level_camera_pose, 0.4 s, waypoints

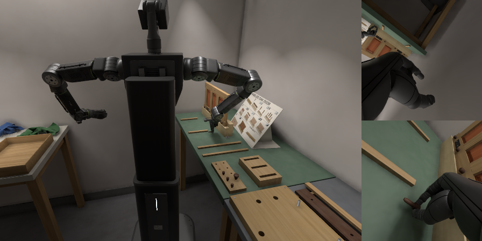R 228 610 1233, 7 100 1, -5 0 100, 3, tips 12 27 104, 14 48 106, 5 38 53, -8 34 48, -18 34 44. L -562 483 1276, 3 1 100, -91 -42 3, 22, tips 12 -16 105, 12 -63 105, 6 -36 62, -8 -33 56, -18 -33 50. Base. Camera 640, 0 39 92, 100 0 0
R557652558507600501495500600003t500500500i500500500m500500500r500500500l500500500 L359621569503501600409458503022t500500500i500500500m500500500r500500500l500500500 B500500500

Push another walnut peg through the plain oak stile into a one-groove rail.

R557640558507600500494500600000t502513496i501488495 L359621569505501600409458505022
